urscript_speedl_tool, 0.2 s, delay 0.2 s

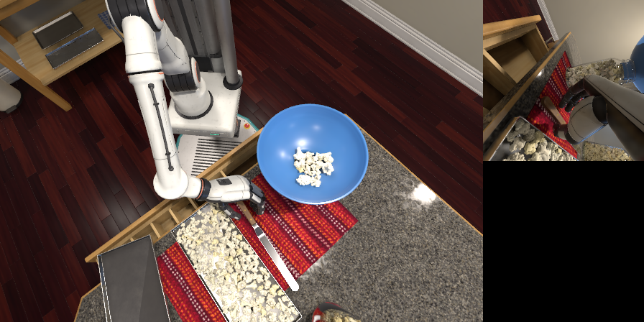R -42 833 137, 31 82 -48, 84 0 54, 42, tips 21 34 177, 30 98 178, 6 98 178, -18 99 173, -39 102 155. Camera 868, -6 93 35, 100 7 0

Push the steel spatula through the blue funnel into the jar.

speedl(in_tool([0.012, -0.001, 0.018, 0.00, 0.00, 0.00]), a=5)
rq_move(176)
set_thumb([0.000, 0.000, 0.000])
set_index([0.000, 0.000, 0.000])
set_middle([0.000, 0.000, 0.000])
set_ring([0.000, 0.000, 0.000])
set_little([0.000, 0.000, 0.000])
